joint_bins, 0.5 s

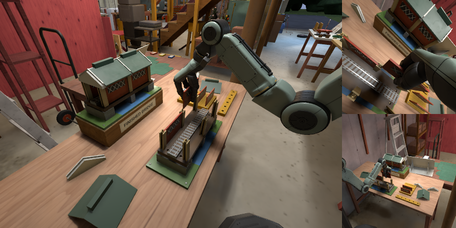R joints -40 18 107 1 -102 -14, 472 350 167, -9 -24 -97, 59 77 -25, 1, tips 20 44 149, 30 64 150, 8 64 149, -13 52 67. Torso joints 738. Base. Camera -82 532 508, 79 -15 -59, -17 -98 2

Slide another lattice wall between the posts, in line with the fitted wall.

128 126 125 129 133 130 0 128 128 128 128 128 128 128 128 128 128 128 128 128 128 128 128
